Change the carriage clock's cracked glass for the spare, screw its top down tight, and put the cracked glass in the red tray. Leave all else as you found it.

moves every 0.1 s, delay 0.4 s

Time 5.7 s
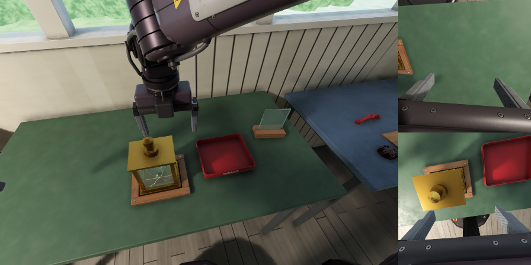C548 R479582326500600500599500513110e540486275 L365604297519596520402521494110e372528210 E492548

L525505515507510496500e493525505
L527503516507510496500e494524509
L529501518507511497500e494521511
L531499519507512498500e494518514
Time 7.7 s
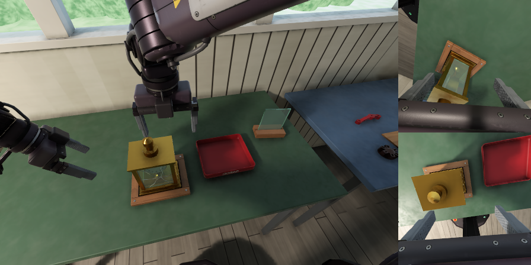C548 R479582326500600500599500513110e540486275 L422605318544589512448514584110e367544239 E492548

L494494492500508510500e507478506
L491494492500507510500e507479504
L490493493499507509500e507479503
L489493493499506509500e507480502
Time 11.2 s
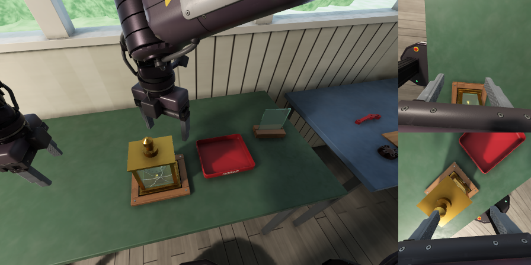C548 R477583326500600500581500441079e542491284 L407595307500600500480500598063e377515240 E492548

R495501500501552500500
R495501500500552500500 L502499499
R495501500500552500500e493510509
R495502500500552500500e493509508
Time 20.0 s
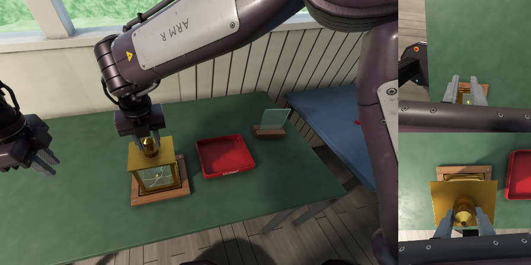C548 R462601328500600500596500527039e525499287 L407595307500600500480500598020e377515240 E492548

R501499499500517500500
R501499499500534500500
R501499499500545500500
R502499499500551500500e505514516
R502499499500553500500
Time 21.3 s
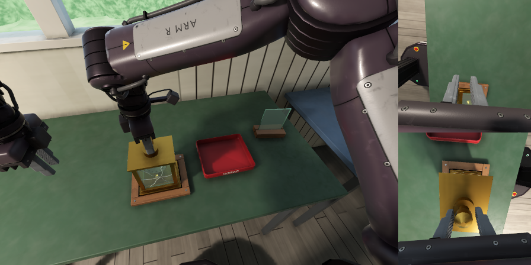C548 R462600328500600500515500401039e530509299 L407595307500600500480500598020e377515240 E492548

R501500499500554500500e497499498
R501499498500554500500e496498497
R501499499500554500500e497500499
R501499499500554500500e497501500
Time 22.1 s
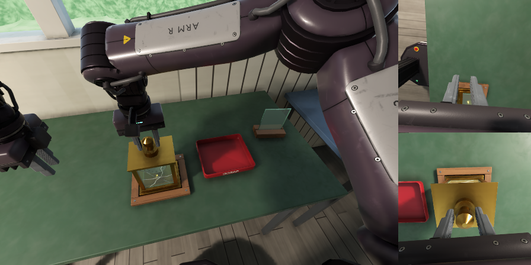C548 R462600328500600499400500494039e531513302 L407595307500600500480500598020e377515240 E492548

R501499499500554500500e497500499
R502499499500554500500e497502501
R502500499500554500500e497502501
R501500499500554500500e497501499
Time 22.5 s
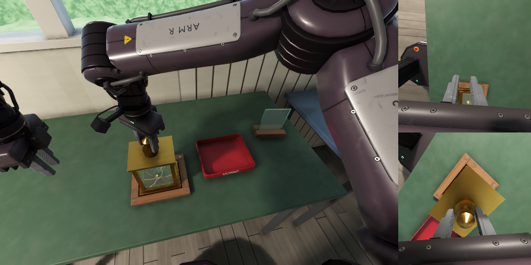C548 R462600328500600499429500571039e531513302 L407595307500600500480500598020e377515240 E492548

R501499499500554500500e497501499
R501499499500554500500e498501500
R502499499500555500500e498502501
R502500499500555500500e498504502
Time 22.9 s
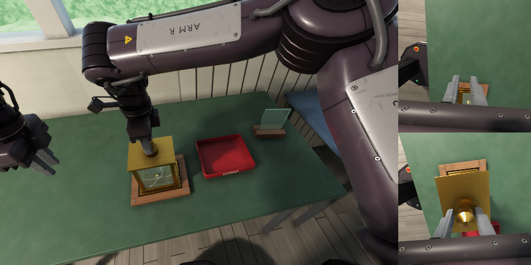C548 R462600328500600500504500600039e531513302 L407595307500600500480500598020e377515240 E492548

R501500499500553500500
R501499499500547500500
R501499499500539500461
R501499498500524500500e499513507
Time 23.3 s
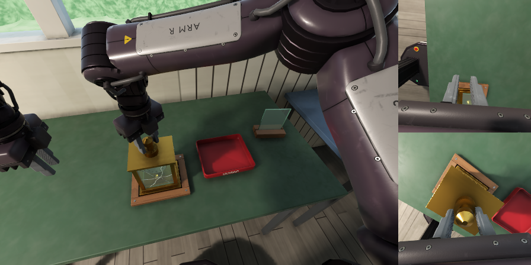C548 R462600328500600500577500564039e532514303 L407595307500600500480500598020e377515240 E492548

R502500498500510500500e499514507
hold
R501499499500499500500
R502499499500489500500e498495497
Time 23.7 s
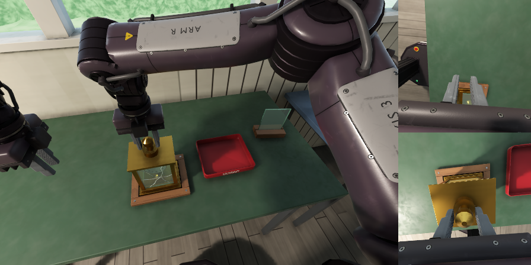C548 R462600328500600500599500512039e532519306 L407595307500600500480500598020e377515240 E492548

R502499499500477500500
R502499499500463500500
R502499499500452500500e496489492
R501499499500448500500
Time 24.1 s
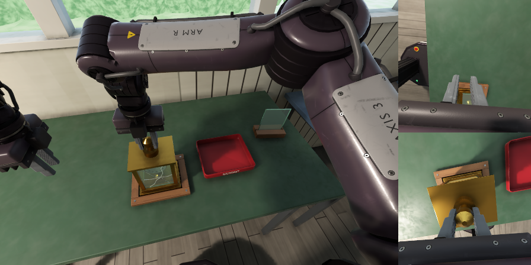C548 R462601328500600500599500516028e532520306 L407595307500600500480500598020e377515240 E492548

R501499499500448500500
R501499498500448500500e494487490
R501499498500448500500
R501499498500448500500
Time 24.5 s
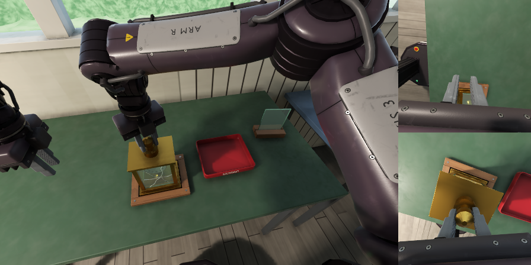C548 R462600328500600500567500574028e532515304 L407595307500600500480500598020e377515240 E492548

R500499497500447500500
R500499497500447500500e494488488
R500499497500447500500
R501499496500448500500
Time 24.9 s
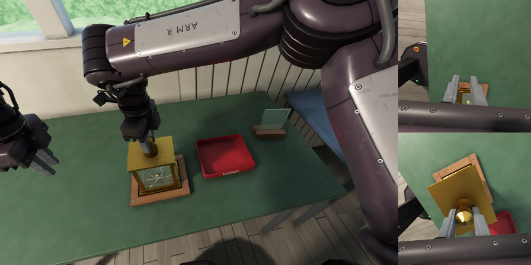C548 R462600329500600500495500600028e530510299 L407595307500600500480500598020e377515240 E492548

R501499496500448500500e493489487
R501499496500447500500
R501499495500447500500e495496493
R502499495500448500500e498501499
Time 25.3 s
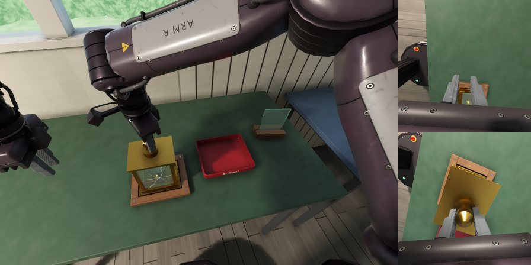C548 R462600329500600500424500565028e529505294 L407595307500600500480500598020e377515240 E492548

R502499496499448500500e498503502
R502499496499448500500e497502501
R502499496499447500500e497502501
R503499496500447500500e498502501
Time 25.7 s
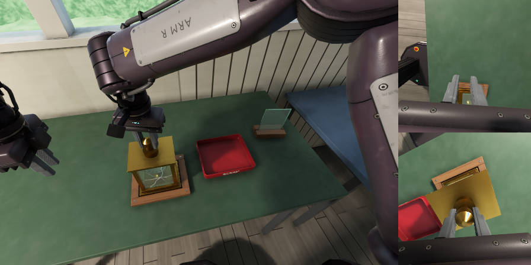C548 R462600328500600501400500491028e528501290 L407595307500600500480500598020e377515240 E492548

R503499496500448500500e498502501
R503499497499448500500e498503502
R504499497499448500500e498502501
R504499497500448500500e498502502
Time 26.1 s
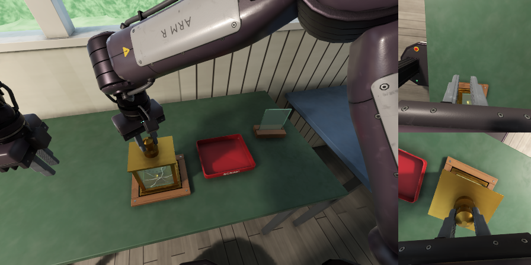C548 R462600328500600501438501422028e528501290 L408595307500600500480500598020e377515240 E492548

R504498497500448500500e498502501
R504498498500448500500e498502501
R504498498500448500500e497502500
R504498499500448500500e497501500
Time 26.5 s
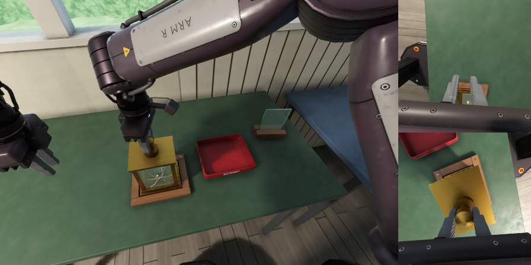C548 R462600328500600500513500401028e528501290 L408595307500600500480500598020e377515240 E492548

R503498499500448500500e495498496
R503498499500448500500
R503498499500450500500e493496492
R503498499500459500500
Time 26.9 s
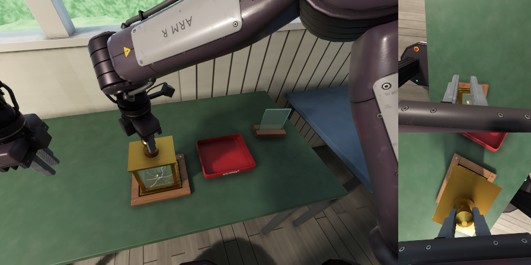C548 R462600328500600500581500441028e528501290 L408595307500600500480500598020e377515240 E492548

R502498499500471500510e496500497
R502498499500483500500
R502498499500492500500
hold
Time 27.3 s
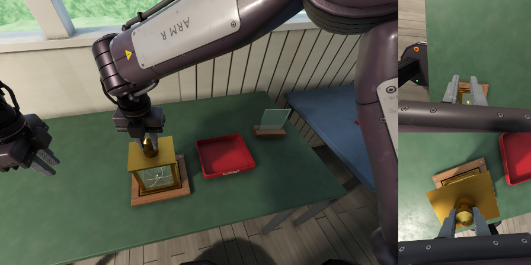C548 R462600328500600500600500510028e526499287 L408595307500600500480500598020e377515240 E492548

hold
hold
R501500500
hold
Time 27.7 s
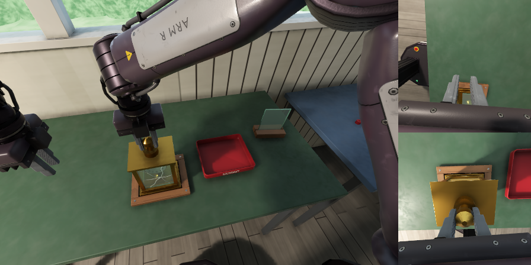C548 R462600328500600500597500526037e525498286 L407595307500600500480500598020e377515240 E492548

hold
hold
R501499499501516500500
R501499499501533500500
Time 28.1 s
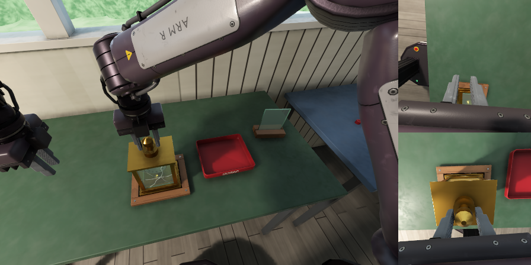C548 R462600328500600500597500526038e525498286 L407595307500600500480500598020e377515240 E492548

R501499499500544500500
R501499499500551500500
R502500499500554500500 L501499499
R502500499500554501500
